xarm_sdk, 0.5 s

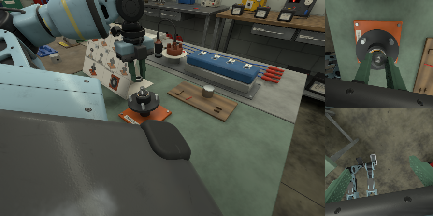R 444 -297 315, 0 0 -100, 0 -100 0, 110. L 265 534 176, -1 0 -100, 97 25 -1, 26. Base. Head 67 42. Camera 166 77 437, 29 69 -67, 92 -39 0
right.set_servo_cartesian([443.8, -296.9, 314.9, -180.0, 0.0, 0.0])
right.set_gripper_position(850)
left.set_servo_cartesian([264.9, 534.0, 176.1, -179.6, -0.2, 104.3])
left.set_gripper_position(201)
base.move(0.0, 0.0, 0.0)
head.move(67.2, 41.9)

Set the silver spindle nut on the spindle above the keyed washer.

right.set_servo_cartesian([443.9, -296.9, 315.0, -180.0, 0.0, 0.0])
left.set_servo_cartesian([268.0, 521.1, 173.2, -180.0, 0.1, 104.3])
left.set_gripper_position(10)
base.move(-0.2, -0.2, 0.0)
